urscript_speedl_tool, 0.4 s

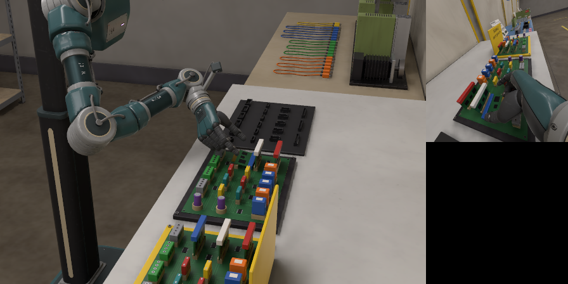R 65 628 1276, 76 62 -21, -24 -3 -97, 52, tips 15 1 125, 15 93 126, 7 44 75, -10 40 66, -21 39 60. Base. Camera 697, 0 44 90, 100 0 0

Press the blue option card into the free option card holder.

speedl(in_tool([0.022, -0.005, 0.022, 0.04, -0.61, 0.02]), a=5)
rq_move(95)
set_thumb([0.000, 0.000, 0.000])
set_index([0.000, 0.000, 0.000])
set_middle([0.000, 0.000, 0.000])
set_ring([0.000, 0.000, 0.000])
set_little([0.000, 0.000, 0.000])
set_base([0.000, 0.000, 0.000])
